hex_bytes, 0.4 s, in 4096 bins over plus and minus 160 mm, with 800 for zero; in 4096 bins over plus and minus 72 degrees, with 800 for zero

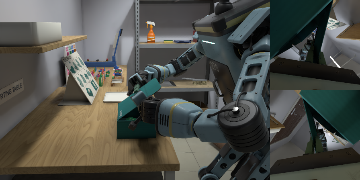R 8 302 1144, -12 13 -98, 58 81 3, 7. L 14 305 1003, -22 14 97, -58 -81 -2, 11. Base. Camera 439, 0 25 97, 100 1 0

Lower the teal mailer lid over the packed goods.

8048287FF8037FE7CDF2F7FE7DC8027F3801837EC8800800800
